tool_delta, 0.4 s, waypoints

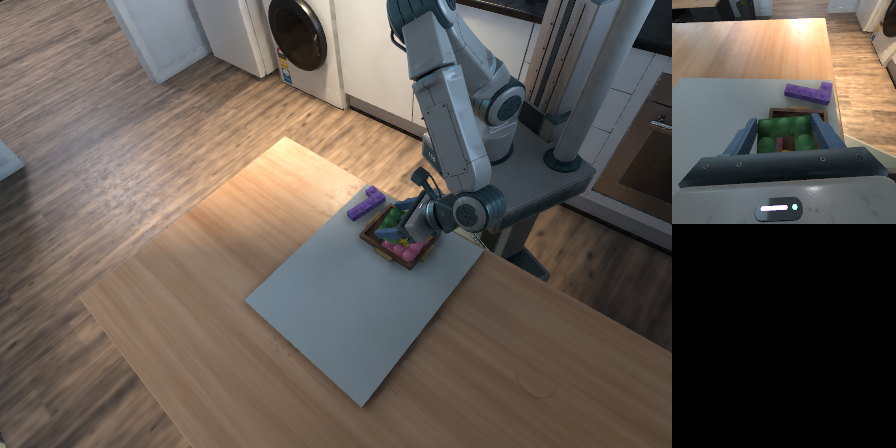R 40 692 521, -64 64 43, 56 0 83, 76. Base. Camera 783, -9 80 60, 99 12 0

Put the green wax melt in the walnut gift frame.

R497537515488501510490
